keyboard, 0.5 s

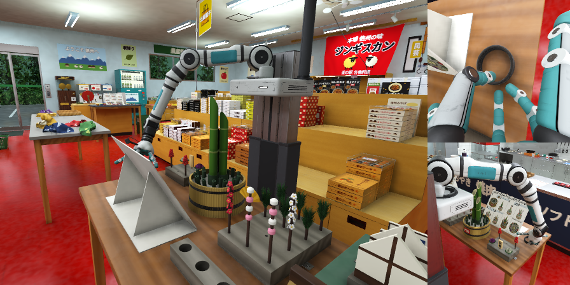R -376 395 1132, -15 81 -57, 20 59 78, 26, tips 0 -21 146, 111 -36 131, 12 17 146, -12 17 147, -113 -37 129. Base. Camera 1190, 0 22 98, 100 -2 0

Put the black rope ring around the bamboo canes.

> f10 s1
